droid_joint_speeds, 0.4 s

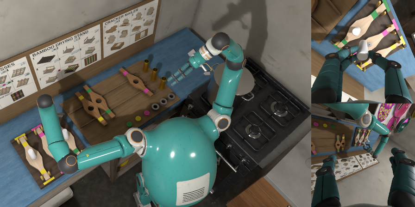R joints 169 53 -50 79 -37 93 154, 181 37 636, 0 67 -75, -64 57 51, 126, tips 0 -75 146, 12 74 147, -12 74 147. L joints 122 131 -87 100 -75 103 156, 304 589 213, -1 -1 -100, -94 35 1, 18, tips 0 19 145, 12 -18 146, -12 -16 147. Torso joints 398. Base. Camera -487 497 1600, 48 -28 -83, -32 -94 13

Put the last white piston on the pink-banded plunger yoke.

[0.01, 0.00, 0.00, -0.01, 0.00, 0.01, 0.00, 0.00, 0.000, 0.000, 0.000, 0.000, 0.000, 0.000, 0.000, 0.000, 0.000, -0.23, 0.12, -0.22, -0.18, 0.00, -0.36, 0.04, 0.97, 0.000, -0.008, -0.006, 0.000, 0.004, -0.003, 0.000, 0.004, -0.004, -0.001, 0.000, 0.000, 0.000]
